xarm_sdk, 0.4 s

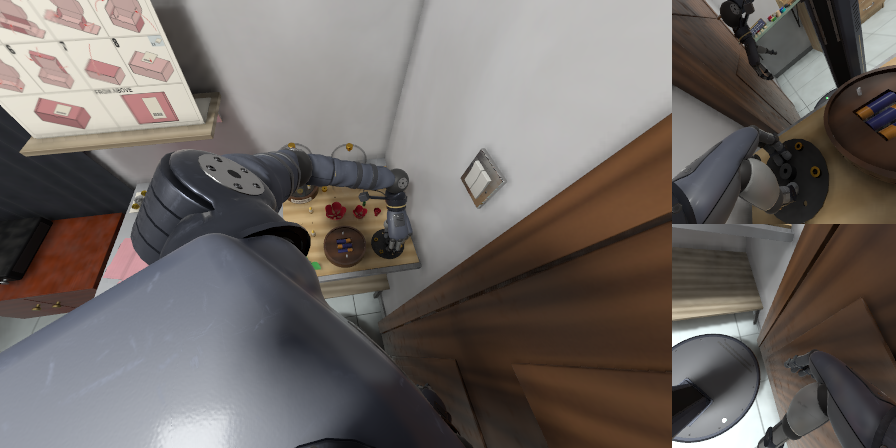R 153 -164 807, -43 0 -90, 89 15 -43, 96, tips 15 -12 123, 21 106 124, 4 106 125, -13 107 122, -28 104 102. L 447 195 827, 0 0 -100, 47 88 0, 32, tips 15 -23 124, 24 -70 125, 6 -70 125, -10 -40 66, -21 -39 60. Base. Head 51 60. Camera 92 52 1536, 31 38 -87, 77 -63 0
right.set_servo_cartesian([152.8, -163.7, 806.8, -154.8, -3.8, 97.6])
right.set_gripper_position(850)
right.move_thumb(14.9, -12.0, 123.1)
right.move_index(21.1, 105.7, 124.2)
right.move_middle(3.9, 106.3, 125.3)
right.move_ring(-12.6, 106.7, 121.6)
right.move_little(-28.2, 104.4, 102.2)
left.set_servo_cartesian([446.5, 194.9, 827.4, 179.9, -0.1, 151.8])
left.set_gripper_position(284)
left.move_thumb(14.7, -23.4, 123.9)
left.move_index(23.5, -70.4, 125.1)
left.move_middle(6.3, -70.4, 125.0)
left.move_ring(-9.7, -40.1, 66.2)
left.move_little(-21.4, -39.1, 59.8)
base.move(0.0, 0.0, 0.0)
head.move(50.7, 60.2)

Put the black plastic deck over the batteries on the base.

left.set_servo_cartesian([446.6, 195.1, 827.2, 179.9, -0.1, 151.8])
left.set_gripper_position(177)
left.move_thumb(14.8, -29.4, 124.0)
left.move_index(23.5, -63.6, 125.1)
left.move_middle(6.3, -63.2, 125.0)
left.move_ring(-10.5, -40.1, 66.1)
left.move_little(-21.0, -39.1, 60.2)
head.move(50.6, 60.2)
